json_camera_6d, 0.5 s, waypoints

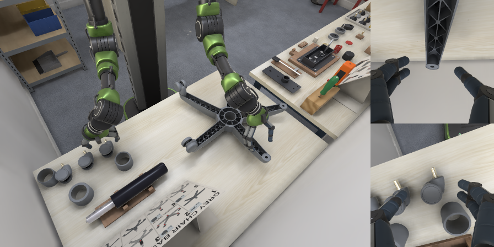R -343 76 868, -13 40 91, 90 -34 27, 90, tips 0 -54 146, 12 53 147, -12 53 147. L 306 79 847, 23 91 35, 90 -33 28, 80, tips 0 49 145, 12 -48 146, -12 -48 147. Base. Camera 855, 4 -56 -83
{"right": {"position": [-0.343, 0.076, 0.868], "rotation": [-0.414, -0.854, 0.315, 0.901, -0.336, 0.274], "gripper": 0.090, "thumb": [0.000, -0.054, 0.146], "index": [0.012, 0.053, 0.147], "middle": [-0.012, 0.053, 0.147]}, "left": {"position": [0.306, 0.079, 0.847], "rotation": [-0.367, -0.250, 0.896, 0.901, -0.335, 0.276], "gripper": 0.080, "thumb": [0.000, 0.049, 0.145], "index": [0.012, -0.048, 0.146], "middle": [-0.012, -0.048, 0.147]}, "base": [0.000, 0.000, 0.000]}

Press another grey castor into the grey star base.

{"right": {"position": [-0.344, 0.090, 0.889], "rotation": [-0.392, -0.899, 0.194, 0.901, -0.332, 0.281], "gripper": 0.076, "thumb": [0.000, -0.046, 0.146], "index": [0.012, 0.045, 0.147], "middle": [-0.012, 0.047, 0.147]}, "left": {"position": [0.305, 0.093, 0.870], "rotation": [-0.357, -0.245, 0.901, 0.898, -0.356, 0.259], "gripper": 0.065, "thumb": [0.000, 0.041, 0.145], "index": [0.012, -0.040, 0.146], "middle": [-0.012, -0.040, 0.147]}, "base": [0.000, 0.000, 0.000]}
